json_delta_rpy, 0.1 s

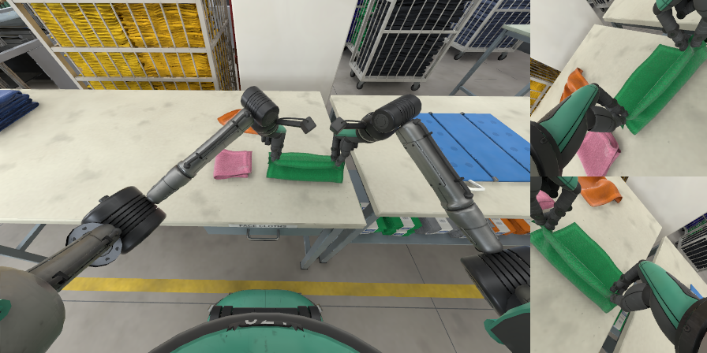R 514 -223 882, -14 -2 -99, 98 15 -14, 0, tips 16 36 125, 24 51 126, 6 52 125, -10 43 56, -22 42 51. L 532 -30 881, -13 5 -99, -92 36 14, 0, tips 14 -40 125, 25 -49 125, 5 -51 125, -10 -43 56, -22 -42 51. Base. Head 0 45. Camera 137 0 1283, 61 0 -79, 0 -100 0

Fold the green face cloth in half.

{"right": {"position": {"x": 8.3, "y": -0.9, "z": -2.7}, "rotation": {"roll": -0.2, "pitch": 0.5, "yaw": 0.0}}, "left": {"position": {"x": 7.8, "y": -1.8, "z": -3.5}, "rotation": {"roll": 0.2, "pitch": 0.2, "yaw": 0.0}}}
